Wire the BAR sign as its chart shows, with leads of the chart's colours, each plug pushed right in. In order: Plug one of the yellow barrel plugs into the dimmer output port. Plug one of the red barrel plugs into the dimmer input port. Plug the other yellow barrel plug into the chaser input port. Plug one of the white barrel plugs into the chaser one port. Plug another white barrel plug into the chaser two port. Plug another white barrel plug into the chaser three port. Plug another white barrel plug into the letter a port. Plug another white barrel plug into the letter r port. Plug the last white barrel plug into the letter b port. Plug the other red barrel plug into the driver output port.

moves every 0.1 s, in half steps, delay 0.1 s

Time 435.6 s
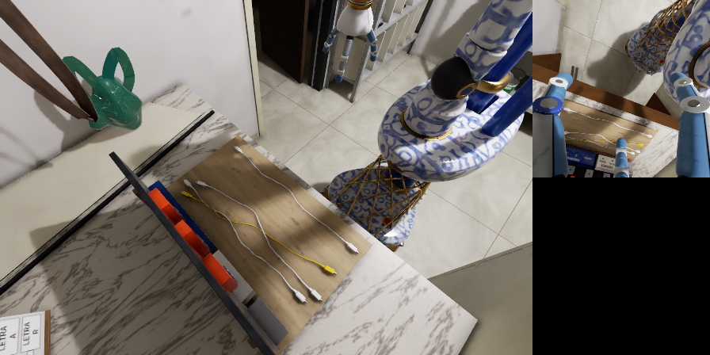C558 R550616424500600500562500422142t500418647i571541647m429541647e628535409

hold
R500494500
R500482500e500484500
R500468500e500466500
R500456500e500456500
R500448500e502456501
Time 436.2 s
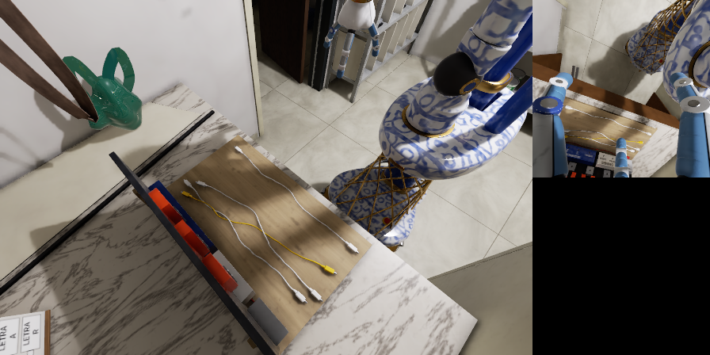C558 R550611424500600500562500422142t500418647i571541647m429541647e628532409

R500450500e502458501
R500456500e500458500
R500460500e498458499
R500458500e500458500
R500458500e500458500
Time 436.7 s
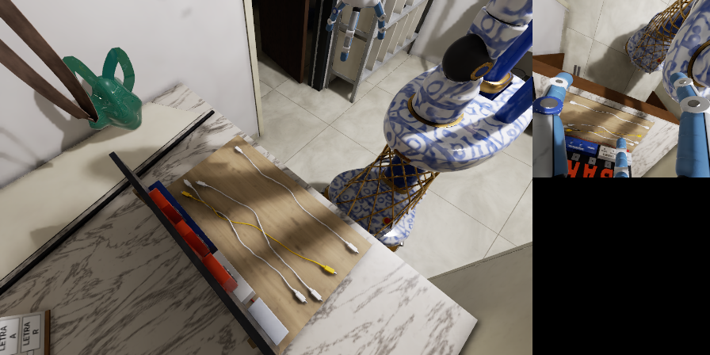C558 R550599424500600500562500422142t500418647i571541647m429541647e629520409

R500468500e496458499
Re496472499
R500496500
hold
hold
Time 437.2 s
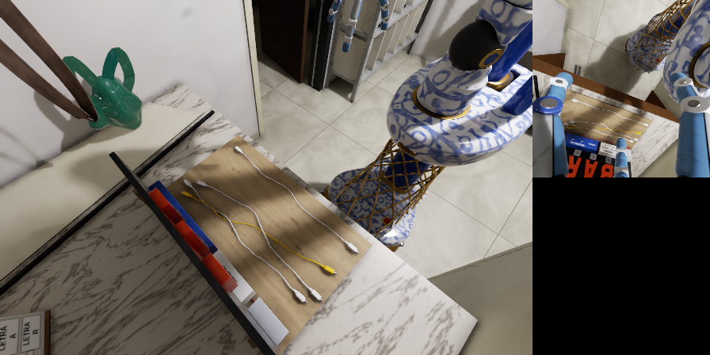C558 R550593424500600500562500422142t500418647i571541647m429541647e628512409

hold
hold
B504496500
B512487500
B521476500
B530467500
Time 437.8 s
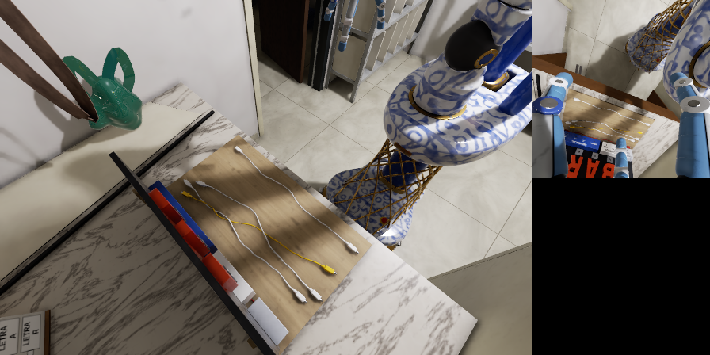C558 R545593425499600500562500422142t500418647i571541647m429541647e625512409

B536461500
B539457501
B540456501
B538458500
B534463500
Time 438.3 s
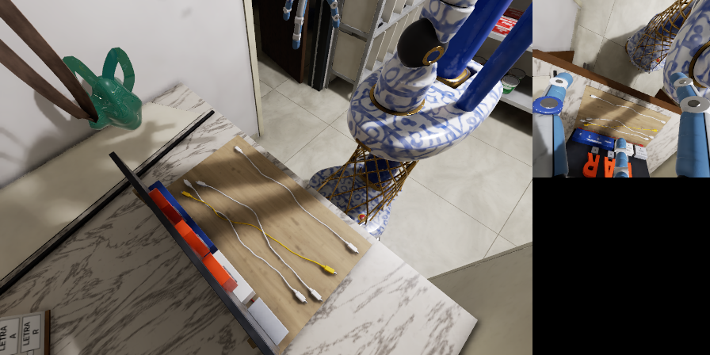C558 R516593430500600500562500422142t500418647i571541647m429541647e597512414

B527471500
B519480500
B509490500
hold
hold
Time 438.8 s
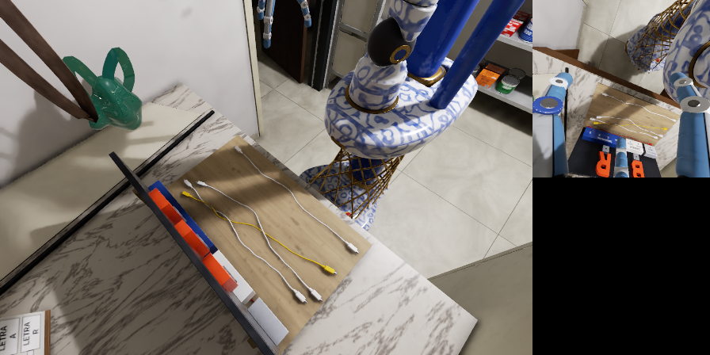C558 R501593432500600500562500422142t500418647i571541647m429541647e579512417

hold
hold
R498500499
R492504498501502502500
R474510495503506505500
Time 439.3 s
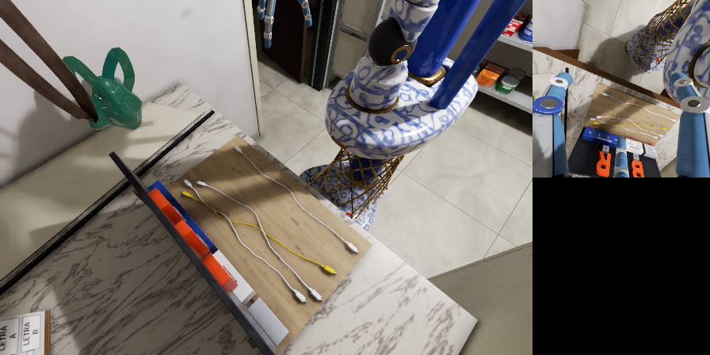C558 R501593432499600500562500421142t500418647i571541647m429541647e579512417

R455518491506510510500
R435528486506514514500
R419536477507518521500
R403542469505522526500
R392550457503524532500
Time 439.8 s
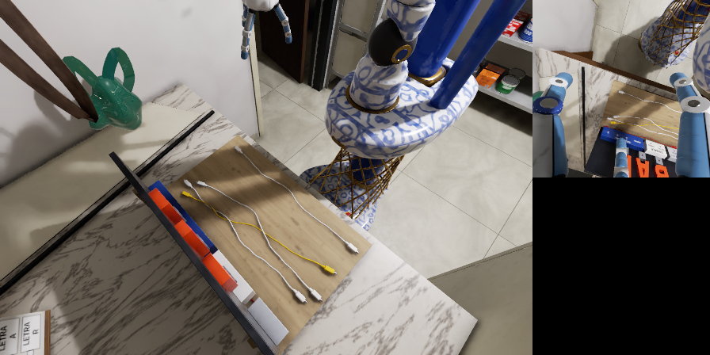C558 R484601428488599505551511415142t500418647i571541647m429541647e570512415

R381556444500526537500
R376562425492528542500
R376568409485528546500
R383572392476526547500
R392574374466524547500
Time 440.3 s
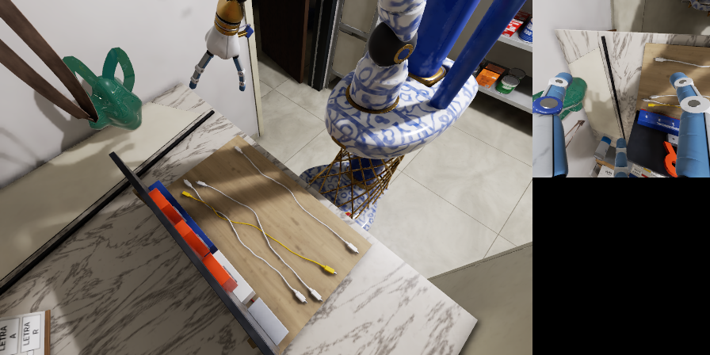C558 R452617409457590507522518404142t500418647i571541647m429541647e549516407

R409576358456522544500
R427578345447520541500e418552446
R452576339438518537500e423560441
R476576333429512530500e428570438
R502572338425510524500e435576436
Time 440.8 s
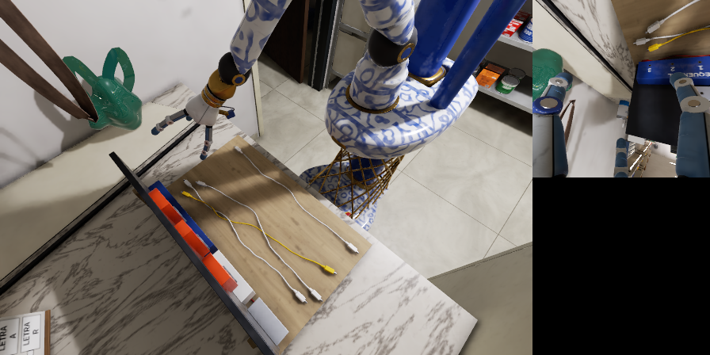C558 R431637369429568482502477403142t500418647i571541647m429541647e527528392

R524564347421506515500e443580436
R543556361419504508500e451582438
R557552377418502502500e458586442
R567544396422498497500e468586445
R574536413427496492500e477582450
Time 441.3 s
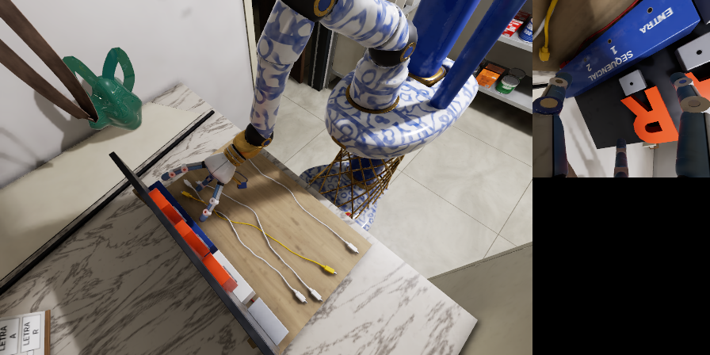C558 R440652332422537449500419441142t500418647i571541647m429541647e513549375

R576528430432494489500e483576456
R571522447439494489500e488572461
R565518462447494489500e492564469
R556514472457494490500e497554472
R545508481467494493500e497540482
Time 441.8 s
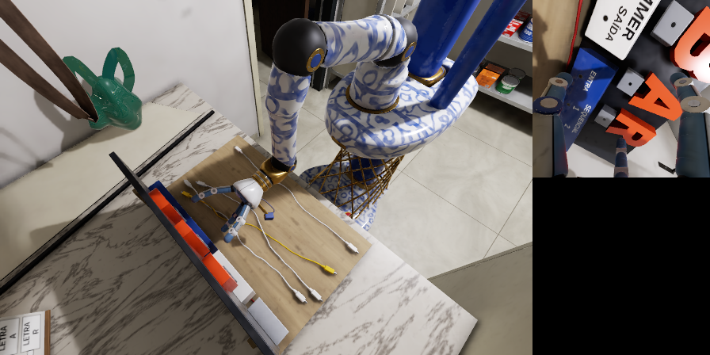C558 R458658316426511433492401492142t500418647i571541647m429541647e510568364

R532504488476496495500e497530489
R518504495485498496500e501522490
R509502498e502510494
hold
hold
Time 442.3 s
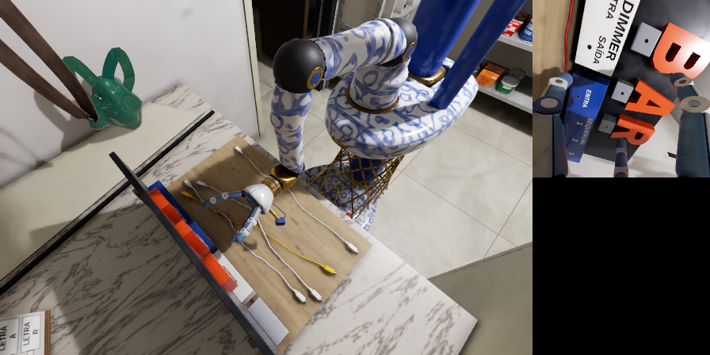C558 R465659314428504430487401507142t500418647i571541647m429541647e510575360

hold
R493508494497500503500
R485520487494500507500
R474530476494500507500
R464530467494500507500
R459520461
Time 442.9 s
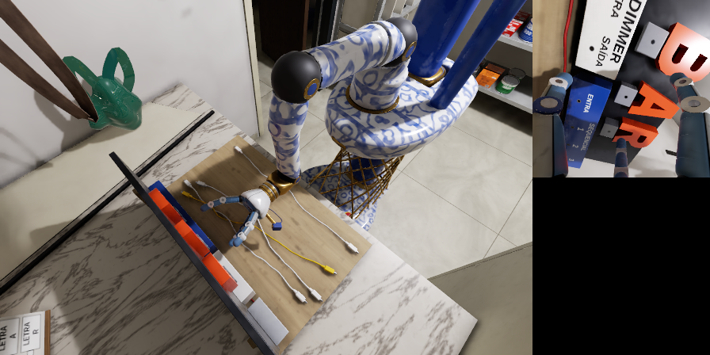C558 R461662311428499430491401511142t500418647i571541647m429541647e508581360

R458510459
R466502466
R475500476
R487506486
R495512495
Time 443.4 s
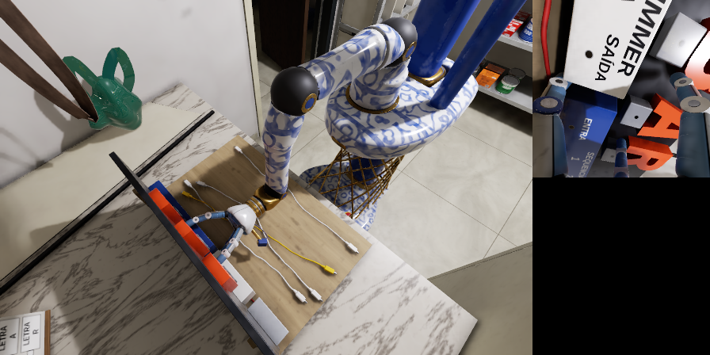C558 R452665302428496430493401513142t500418647i571541647m429541647e508588359

R500512500
R503508503
R507504506503500497500
R511502511505498495500
R516500517506498493500t500497499
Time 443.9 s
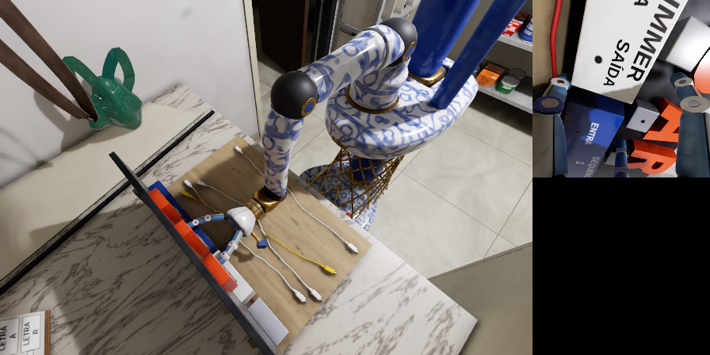C558 R452667301428497430492401512142t500420647i571541647m429541647e508589358

R521500522506500493500
R531498531511498491500
R541498540514498487500t500496498
R547500547519498485500
R550502543525498484500
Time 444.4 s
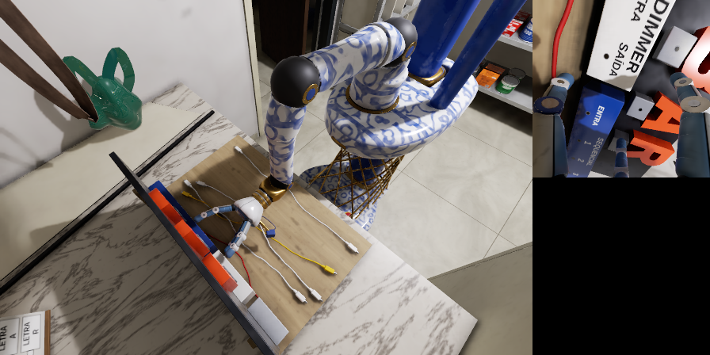C558 R459668309430508429485401504142t500419647i571541647m429541647e508581360

R553504542530498481500t500495498
R553504542531498480500t500494498
R552506544533498480500t500492497
R552506544533498480500t500491497
R550506543533498480500t500490496
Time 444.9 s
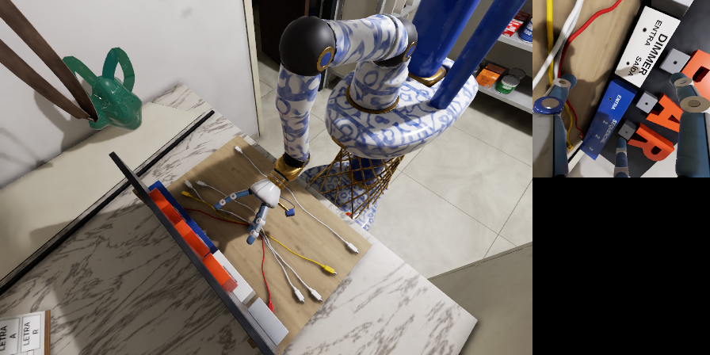C558 R473669320435537434469407479142t500423648i571541647m429541647e514564361

R547504538531498480500t500488496
R531494523523498484500t500488495
R512482508515498490500t500488495
R497476495508500494500
R492476492t500499500
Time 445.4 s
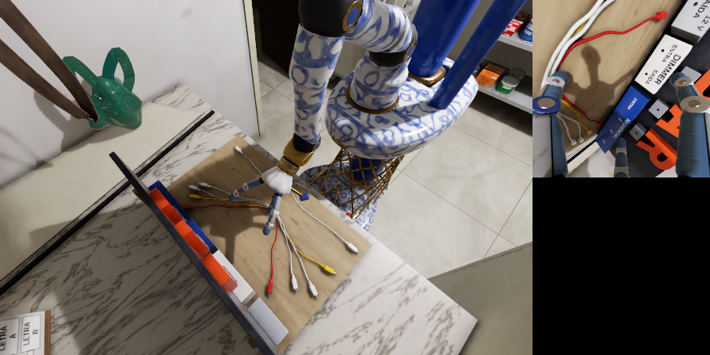C558 R483668328443560443457420458142t500412644i571541647m429541647e521550365

R494484492t500506503
Rt500508503
hold
R498500499t500503501
R498498499t500503501i498499500m502499500
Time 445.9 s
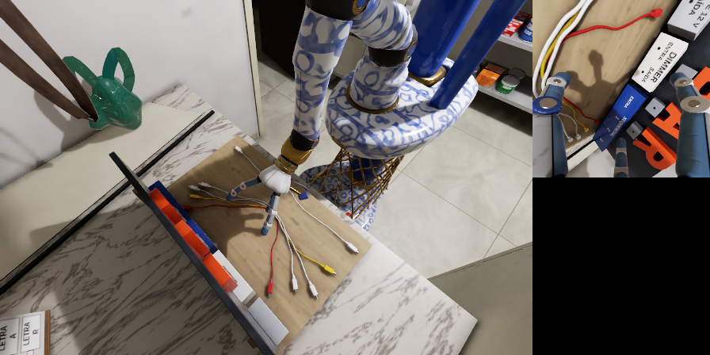C558 R482665327444561445456421457142t500417646i571541647m429541647e523546366

R495488496t500509500i493496500m507496500
R494476490t500512500i490494500m510494500
R494472476496500493500t500510500i490494500m510494500
R499476458490500483500t500508500i491495500m509495500
R508496450485502473500t500506500i491495500m509495500
